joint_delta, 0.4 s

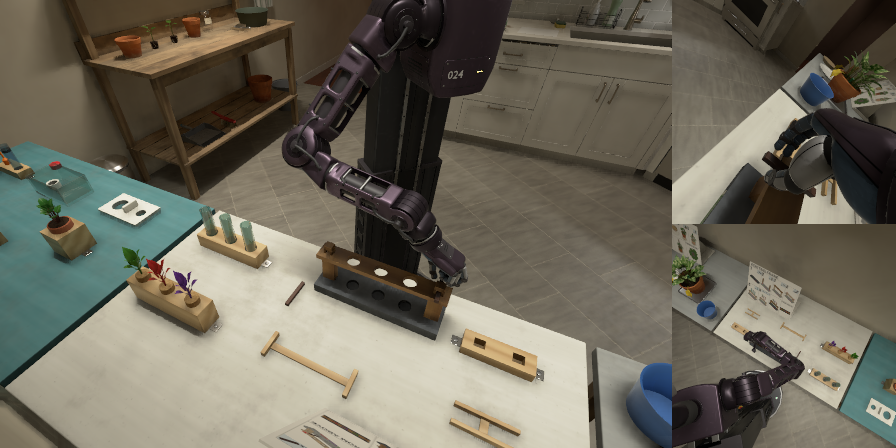R joints 4 45 -32 109 51 -50 -16, 381 -145 133, -2 4 -100, 67 74 1, 25, tips 13 20 105, 20 57 105, 5 58 105, -9 34 55, -18 32 50. Torso joints 867. Base. Camera 774 -529 724, -71 24 -66, 33 95 0

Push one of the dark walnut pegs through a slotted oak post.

R479493509518449508526501t500500500i500500500m501500500r500500500l500500500 B500500500
